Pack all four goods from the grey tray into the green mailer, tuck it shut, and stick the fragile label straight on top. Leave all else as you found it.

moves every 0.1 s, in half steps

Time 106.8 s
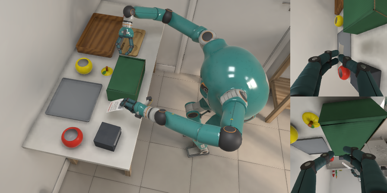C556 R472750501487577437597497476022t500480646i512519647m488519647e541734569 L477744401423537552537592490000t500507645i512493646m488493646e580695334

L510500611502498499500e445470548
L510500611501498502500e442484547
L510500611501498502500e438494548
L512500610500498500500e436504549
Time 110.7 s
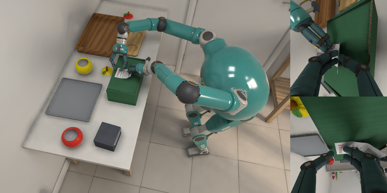C556 R464763480487577437597497476022t500480646i512519647m488519647e531740556 L484758469440566545570571488000t500507645i512494646m488493646e546687381

hold
hold
R500506500 L496500499494502487500t500497499i500503499m500503499e501498508
R500510500 L492498501487506475500t500499500i500501500m500501500e496502514
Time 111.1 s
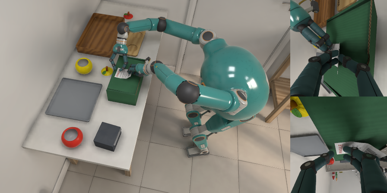C556 R464763480487576437597497476022t500480646i512519646m488519647e531740556 L484758469443569544572568486000t500507645i512494646m488493646e546687382

L492496503485508469500t500502500i500498500m500498500e488512515
R498510501 L492498503485508467500t500503500i500497500m500497500e480524515
L495502504484510465500t500504500i500496500m500496500e475534521
Ri500501501 L496504506486510465500t500509500i500492500m500492500
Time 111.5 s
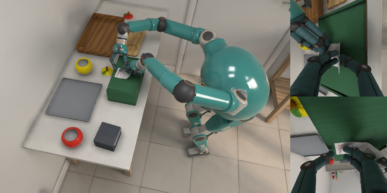C556 R464763480487576437597497476022t500480646i512518646m488519647e531740556 L483757469464585539584548475002t500510645i512491647m488491646e542692385

L496506506487508467500t500515500i500488500m500489500
L495508504485508467500t500515500m500490500
L501510504486508471500t500512499
L505512503490508476500
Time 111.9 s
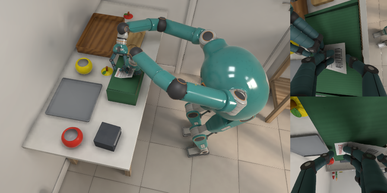C556 R464763480487576437597497476022t500480646i512519646m488519647e531740556 L483759470488594531591523466025t500523645i512481646m488480646e537700395

Ri500501501 L512510498493504485500t500506500
L518506496t500508501i500499500
Ri500499501 L525500494t500498500i500502499m500503499
L533494491t500500501i500499500m500499500e513474475
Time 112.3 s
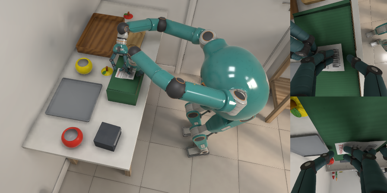C556 R464763480487576437597497476022t500480646i512520647m488519647e531740556 L487760470494596528592516463032t500529645i512480646m488479646e537700396

L532484483t500497500m500499500
L527476474t500497501
L522472471t500496500
L520472472t500496500
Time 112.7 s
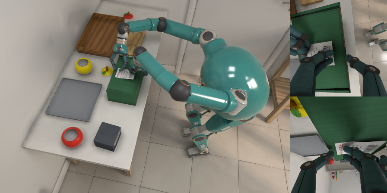C556 R464763480487576437597497476022t500480646i512520647m488519647e531740556 L494756465494596529592517463029t500525645i512479646m488479646e540695388

Ri500499500 L513482483i500502500m500502500
Lt500499500i500500501m500500501
Lt500498500i500501500m500501500
Lt500499500i500499500m500499500
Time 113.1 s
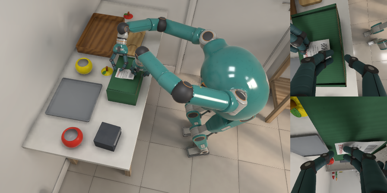C556 R464763480487576437597497476022t500480646i512520647m488519647e531740556 L496753463494596529592517463026t500523645i512480647m488479647e542693386

hold
hold
hold
L497502499
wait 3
R498496501 L493490473t500507500i500493500m500493500
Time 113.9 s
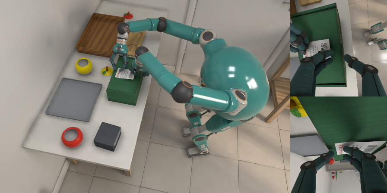C556 R464763480487576437597497476022t500480646i512519647m488519647e531740556 L495754462494596528592516463026t500522645i512479647m488479647e541693386

R497486499504500501500i500498501 L487480443t500512500i500488500m500488500
R499484490515500501500i500499500 L485474423e518492447
R500490481527500499500 L487472418e520494447
R497496478534500499500i500501500 L486470416e523494448
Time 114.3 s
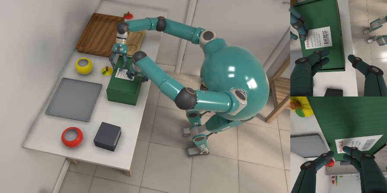C556 R464761478487583445597499476021t500480646i512518647m488519647e529735551 L492748448494596529592517463048t500533645i512468647m488468647e545692375

R497500478536500500500i500501500 L485474417e520498453
R497498478536500500500 L486474420e519500458
R497498478535500499500 L488476428e518500465
R499500477535500499500 L490480444
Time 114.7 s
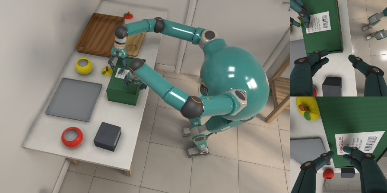C556 R463761474488594469597505477022t500480646i512519647m488519647e524728539 L490743431494596529591517463050t500534645i512467647m488467647e549692366

R499498477534500501500 L492486463
R497500478534500501500 L496496482
R497502480534500499500 L500500494
R500516487521500499500
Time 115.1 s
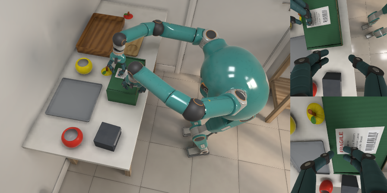C556 R462761470488599493597510479022t500480646i512519647m488519647e521722524 L489741426494596529591517463050t500534645i512467647m488467647e550692363

R501526496509500501500 L500500500
R497522499514502497500
R498508494524500496500
R502496493
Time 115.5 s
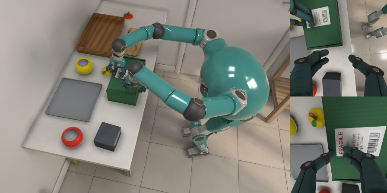C556 R462764470490599503597511479021t500480646i512518646m488518647e521722516 L489741426494596528591517463050t500534645i512467647m488467647e550692364

R507486496504500499500
R519482500494502500500
R531486498488500502500e503494547
R535500497487500504500e501504552
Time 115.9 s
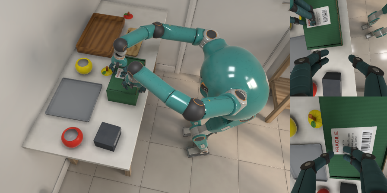C556 R466761469490599503597511480022t500480646i512519647m488519647e521721520 L489741426494596529591517463050t500534645i512467647m488467647e550692363

R533510497488500502500
R525520498492500501500
R512516498
R505516496509500497500
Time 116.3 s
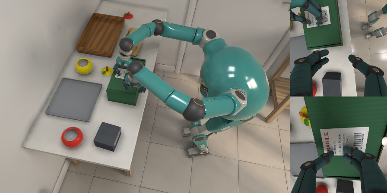C556 R471764468488599497597512479022t500480646i512519647m488519647e521724527 L489741426494596529591517463050t500534645i512467647m488467647e550692363

R500506494521500495500
R502496493518500496500
R507486496506500498500
R519482500494500502500m500501500
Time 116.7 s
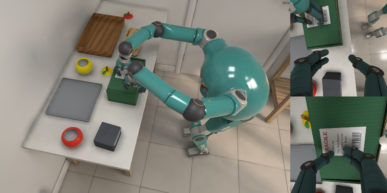C556 R472763467491599507597511480022t500480646i512519647m488519647e521722521 L489741425494596529591517463050t500534645i512467647m488467647e550692363

R529486499489500504500
R535498499488500502500
R533508497488500502500
R523518499492500501500
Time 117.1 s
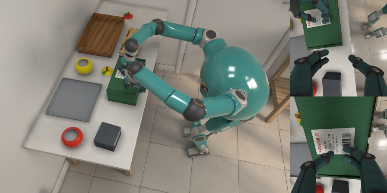C556 R479762466488599499597512479022t500480646i512519647m488519647e522723529 L489741426494596529591517463050t500534645i512467647m488467647e550692363

R512522498
R504516494511500496500
R500506494521500495500e496480457
R499494498518500496500
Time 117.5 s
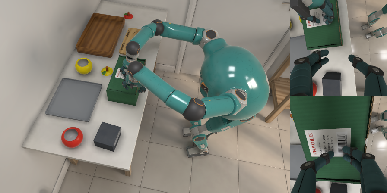C556 R481765466490599505597511480021t500480646i512518646m488518646e521723526 L489741426494596528591517463050t500534645i512467647m488467647e550692363

R500484506504500499500e501476497
R503484522494500500500e509482533
R506484536488500502500e513486557
R507492540486500503500e513498563
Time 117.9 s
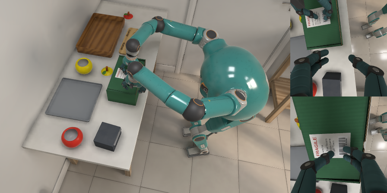C556 R481762470490599503597511479022t500480646i512519647m488519646e523719531 L489741426494596529591517463050t500534645i512467647m488467647e550692364

R508510537487500500500
R505518526489500499500
R501520515495500497500
R496516506502500487500
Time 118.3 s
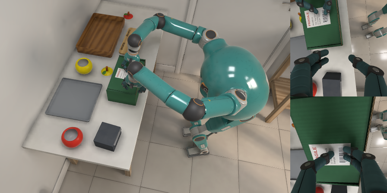C556 R483765475490599496597509479022t500480646i512518647m488519646e525722541 L489741426494596529591517463050t500534645i512467647m488467647e550692363

R494508500505498477500
R495508497504498482500
R497506499
R500506500501500497500
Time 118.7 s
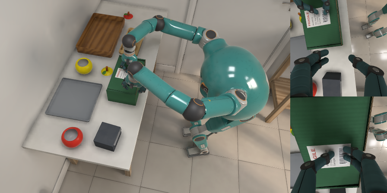C556 R482765476501600498598499479021t500481645i512519647m488519646e523722536 L489741426494596528591517463050t500534645i512467647m488467647e550692364

hold
R500502500t500498501
R501480502
R504454507500500500500
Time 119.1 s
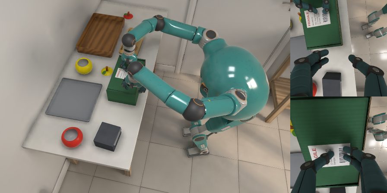C556 R482762476501600498598498479022t500479646i512519647m488519646e523722536 L489741426494596529591517463050t500534645i512467647m488467647e550692363

R516438528496500506500
R529438554491500511500t500501500
R535442573491502516500e541474592
R536450576491502516500e551476595
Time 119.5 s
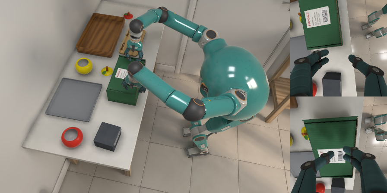C556 R488749488492599492597506478022t500480646i512519647m488519646e529716548 L489741426494596529591517463050t500534645i512467647m488467647e550692363

R531462559491500511500
R522476541494500508500
R511488520
R502496506
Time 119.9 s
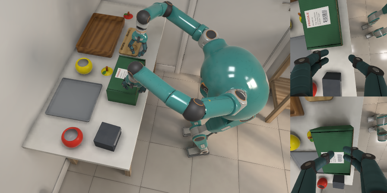C556 R492745495486598489597511478022t500480646i512519647m488519646e537714560 L489741426494596529591517463050t500534645i512467647m488467647e550692363

hold
hold
hold
hold
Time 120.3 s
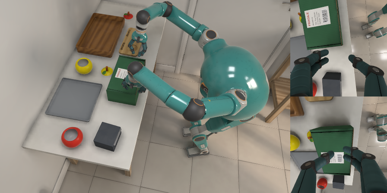C556 R492745495487598489597511478022t500480646i512519647m488519646e537714560 L489741426494596529591517463050t500534645i512467647m488467647e550692364

hold
hold
hold
hold
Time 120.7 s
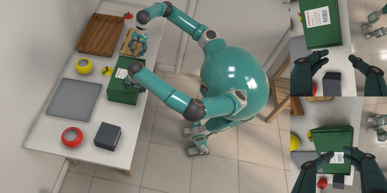C556 R492745495487599489597511478022t500480646i512519647m488519646e536714560 L489741426494596529591517463050t500534645i512467647m488467647e550692364

done
